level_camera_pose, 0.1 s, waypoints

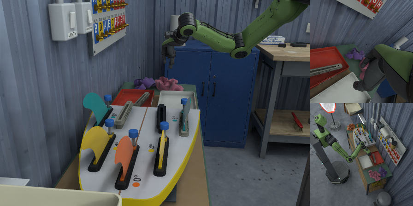R 60 276 1199, -5 99 14, -40 -14 90, 27, tips 15 18 124, 15 76 125, 6 44 74, -10 40 66. Base. Camera 485, 0 36 93, 100 -1 0
R515569550495599514460486590027t500500500i500500500m500500500r500500500 B500500500

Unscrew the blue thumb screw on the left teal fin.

R517568550495599514461485591027t500501500m500500499 B418500500
